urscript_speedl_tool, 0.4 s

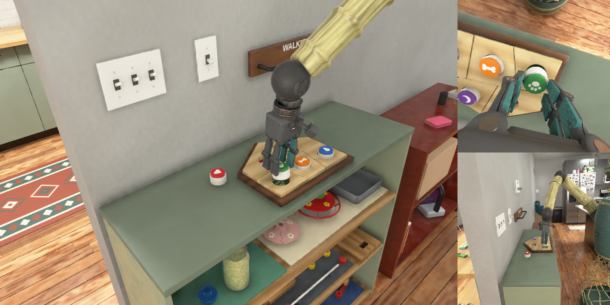R 104 501 763, -8 99 10, -78 0 -62, 44. Base. Camera 582, -3 52 85, 100 5 0

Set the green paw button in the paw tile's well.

speedl(in_tool([0.001, 0.001, 0.011, 0.00, 0.00, 0.00]), a=5)
rq_move(163)
set_base([0.000, 0.000, 0.000])
